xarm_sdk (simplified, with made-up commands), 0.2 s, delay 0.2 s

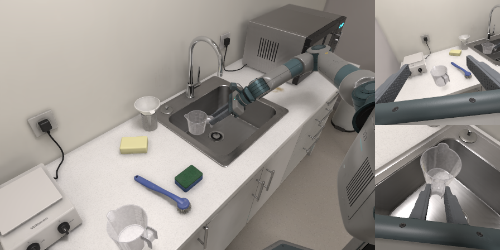R 592 -366 949, 67 13 -73, 20 -98 0, 28. L 402 419 1281, 79 -58 -22, -60 -80 -6, 128. Camera 407 529 1703, 25 -71 -66, -94 -33 0
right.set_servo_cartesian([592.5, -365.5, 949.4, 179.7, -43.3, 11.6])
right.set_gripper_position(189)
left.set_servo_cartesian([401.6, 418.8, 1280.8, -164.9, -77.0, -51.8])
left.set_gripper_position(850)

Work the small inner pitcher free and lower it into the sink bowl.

right.set_servo_cartesian([628.3, -384.9, 845.4, 180.2, -44.3, 2.5])
right.set_gripper_position(150)
left.set_servo_cartesian([401.3, 418.8, 1280.8, -165.0, -77.1, -51.6])
